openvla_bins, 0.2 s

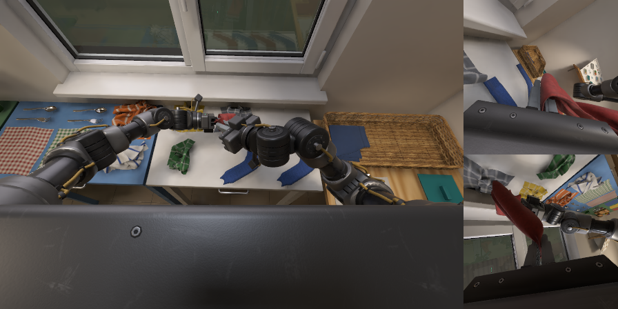R -30 -90 573, -59 -34 73, -73 62 -30, 5. L 4 -131 737, 99 -1 11, 11 29 -95, 4. Base. Head 0 64. Camera 1604, 0 -43 -90

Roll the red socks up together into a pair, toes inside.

127 136 134 126 129 127 11 128 125 129 101 133 124 12 128 128 128 128 128
